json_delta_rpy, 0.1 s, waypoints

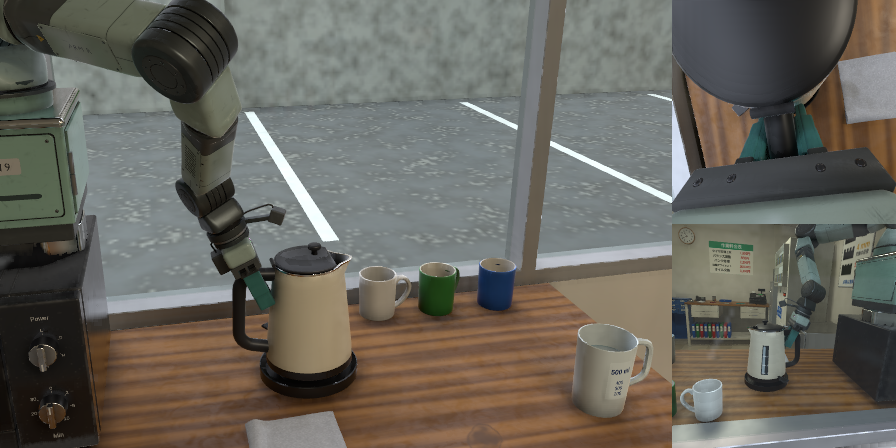R 382 -67 166, 40 -1 -92, 0 -100 1, 28. Camera 235 -1176 725, 23 91 -36, 97 -24 1

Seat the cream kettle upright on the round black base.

{"arm": {"position": {"x": -1.5, "y": 0.0, "z": -5.0}, "rotation": {"roll": 0.1, "pitch": -1.0, "yaw": 0.1}, "grip": 0.00}}
